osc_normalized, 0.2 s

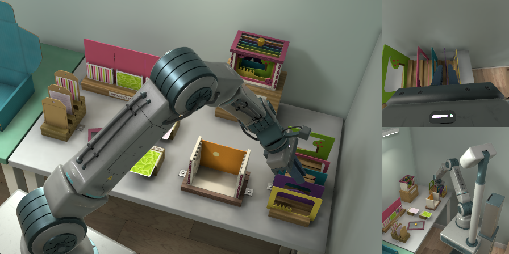R 567 -365 143, 15 -61 -78, -98 -20 -4, 13. Camera -337 -466 1158, 64 30 -71, 48 -87 7

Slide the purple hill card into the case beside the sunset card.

[0.008, -0.022, -0.074, 0.000, 0.000, 0.000, 0.76]
